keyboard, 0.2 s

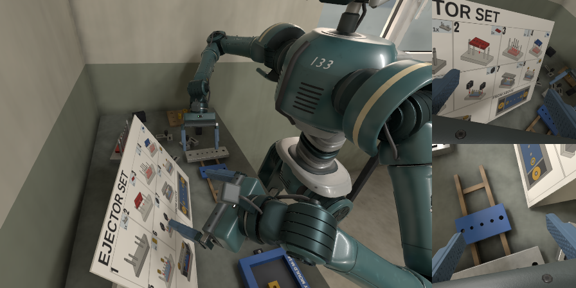R -20 472 633, 11 81 -58, -98 0 -18, 104. L -15 331 280, -72 40 56, 49 -28 83, 110. Base. Camera 1424, 4 58 81, 100 -7 0

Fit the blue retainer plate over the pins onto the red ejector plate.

R> d36 f20 s13 q5 z6
